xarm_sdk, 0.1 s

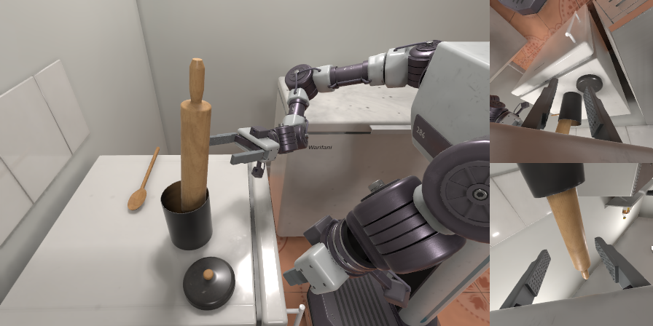R 621 10 210, 73 61 30, -64 77 0, 82. L 483 266 152, 25 -32 -91, 78 62 0, 46. Camera 586 499 563, -3 -78 -63, -100 3 1
right.set_servo_cartesian([621.2, 9.7, 209.8, -0.3, 72.7, 39.3])
right.set_gripper_position(669)
left.set_servo_cartesian([482.8, 266.0, 152.1, -179.7, 24.1, 128.4])
left.set_gripper_position(376)

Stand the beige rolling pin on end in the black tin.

right.set_servo_cartesian([591.5, -14.6, 215.6, -0.2, 72.2, 40.0])
left.set_servo_cartesian([482.9, 266.2, 152.0, -179.7, 24.0, 128.4])
